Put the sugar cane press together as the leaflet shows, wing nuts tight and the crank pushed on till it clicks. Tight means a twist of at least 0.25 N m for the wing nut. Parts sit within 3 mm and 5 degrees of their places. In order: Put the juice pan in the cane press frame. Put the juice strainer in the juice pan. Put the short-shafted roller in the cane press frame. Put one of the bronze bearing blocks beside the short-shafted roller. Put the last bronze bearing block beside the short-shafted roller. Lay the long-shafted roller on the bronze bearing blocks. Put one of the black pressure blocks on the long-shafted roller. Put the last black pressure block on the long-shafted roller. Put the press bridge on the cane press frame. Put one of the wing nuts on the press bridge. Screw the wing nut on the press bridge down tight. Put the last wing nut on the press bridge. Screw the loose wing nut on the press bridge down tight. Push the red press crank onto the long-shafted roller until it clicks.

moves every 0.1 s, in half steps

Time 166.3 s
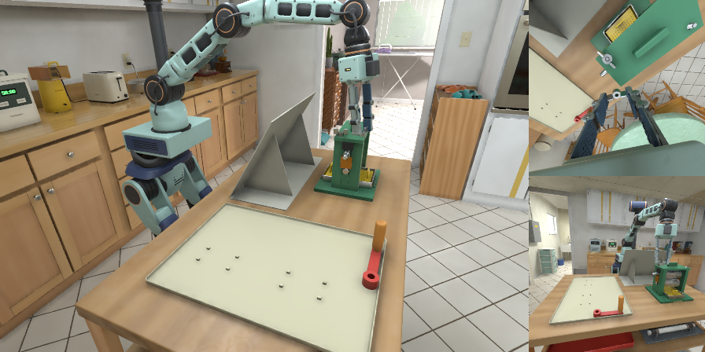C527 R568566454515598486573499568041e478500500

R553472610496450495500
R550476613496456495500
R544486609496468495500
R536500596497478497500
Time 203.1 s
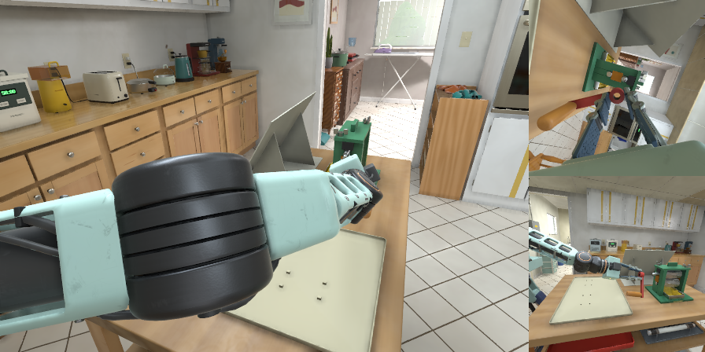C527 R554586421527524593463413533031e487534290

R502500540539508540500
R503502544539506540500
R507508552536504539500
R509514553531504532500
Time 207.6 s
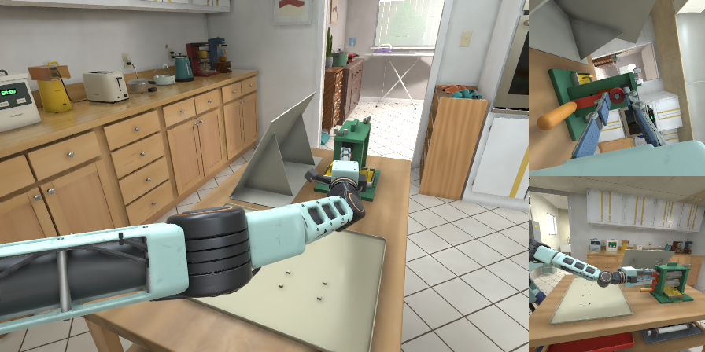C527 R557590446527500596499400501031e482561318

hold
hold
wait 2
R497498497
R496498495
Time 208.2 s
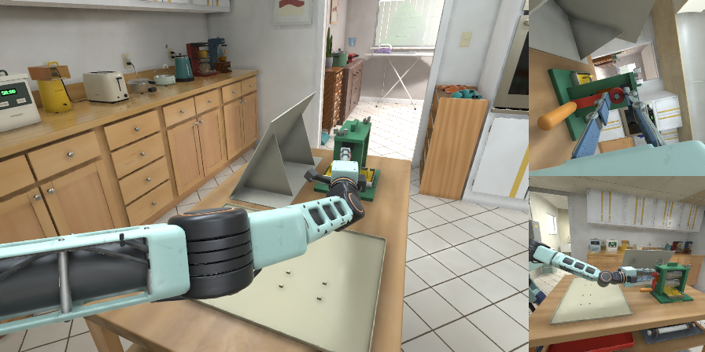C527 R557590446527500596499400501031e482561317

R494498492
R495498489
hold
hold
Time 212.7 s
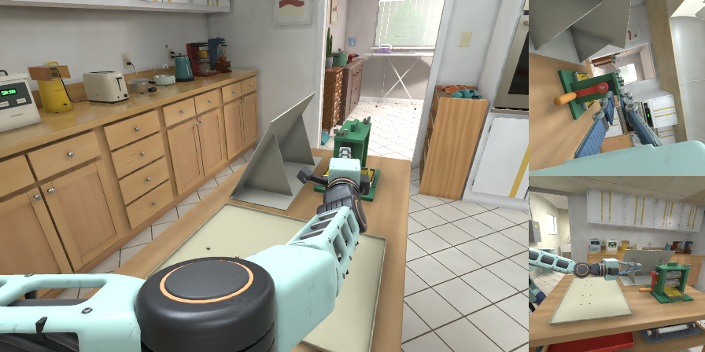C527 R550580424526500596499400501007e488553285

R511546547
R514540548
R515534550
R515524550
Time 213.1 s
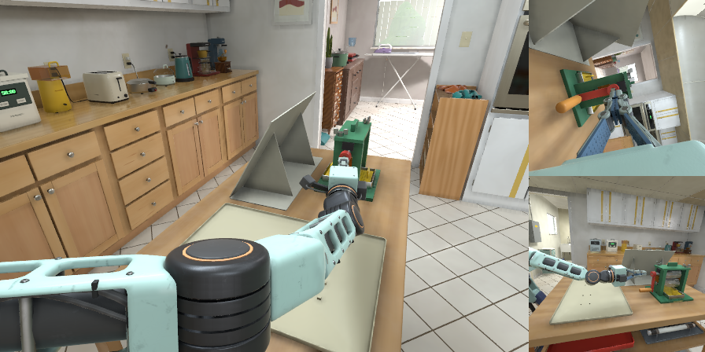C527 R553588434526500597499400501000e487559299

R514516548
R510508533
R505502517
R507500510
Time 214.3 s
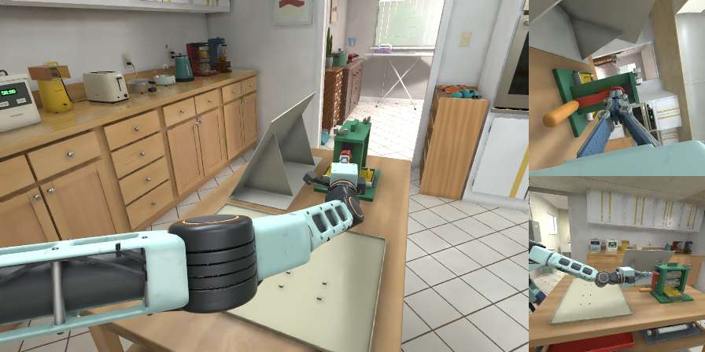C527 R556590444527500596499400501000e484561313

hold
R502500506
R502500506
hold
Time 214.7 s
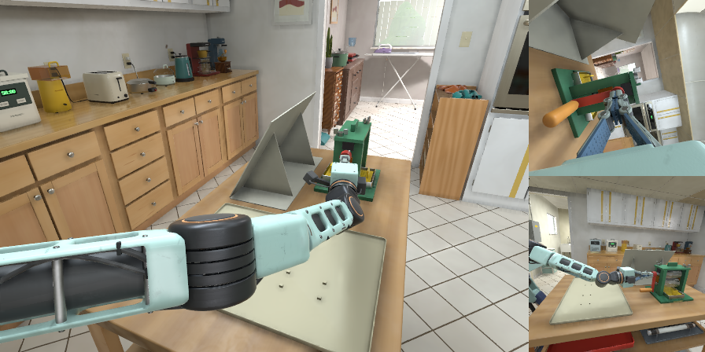C527 R556590444527500596499400501000e483561314

hold
hold
R496500491
R493500477500500500540
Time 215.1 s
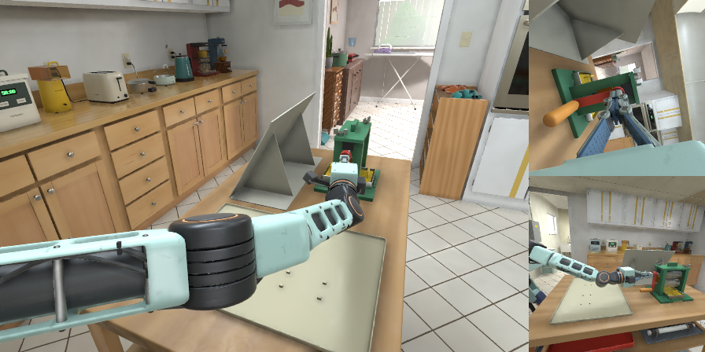C527 R556591444527501596499400501000e484561313

R490498450500500500540
R482494432500500500540
R478470422500500500540
R477446425500498500539
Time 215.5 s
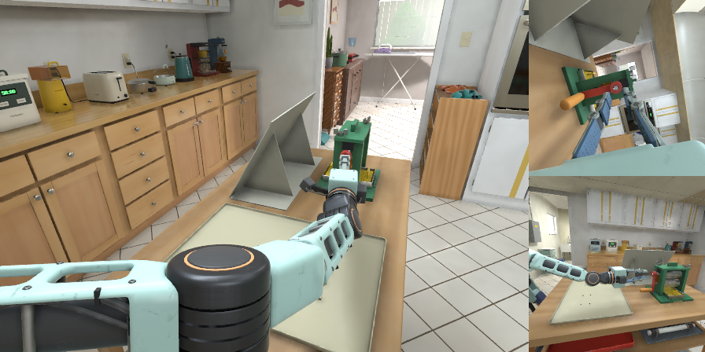C527 R552588431528501596499400501035e488559294

R483432440
R488434462
R491450480
R495468489
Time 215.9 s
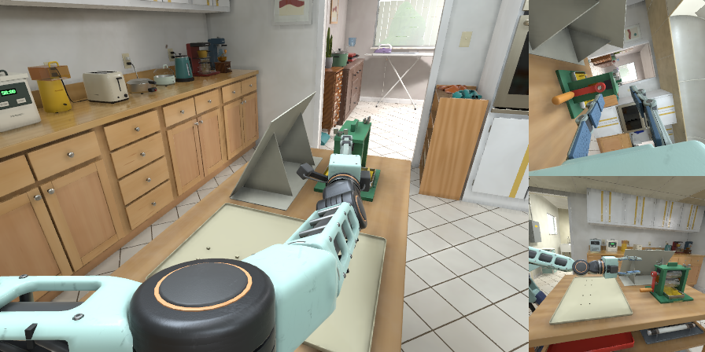C527 R549575421527501596499400501060e488551281

R500484494
hold
R500500500
hold
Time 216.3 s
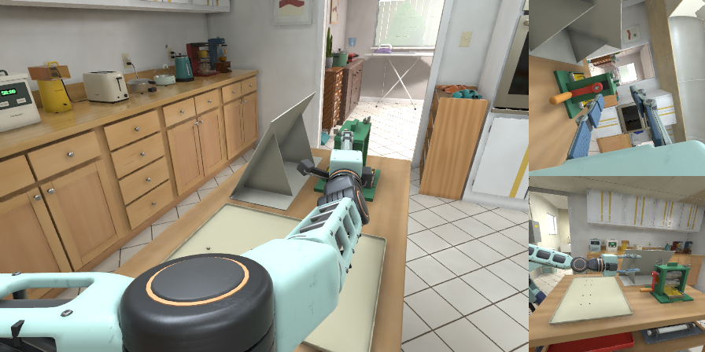C527 R549573420527501596499400501060e488549280

hold
hold
hold
hold
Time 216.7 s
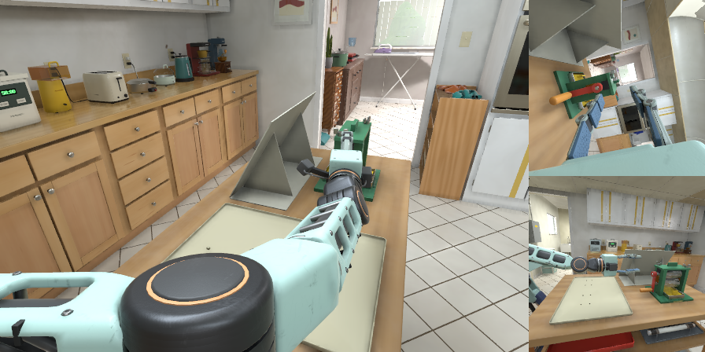C527 R549573420527501596499400501060e488549280

hold
hold
hold
hold
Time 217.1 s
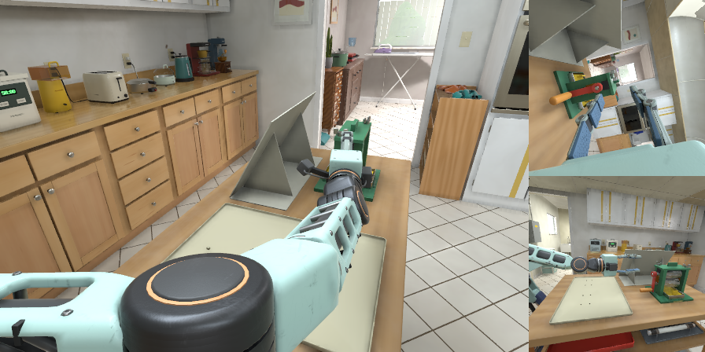C527 R549573420527501596499400501060e488549280

done
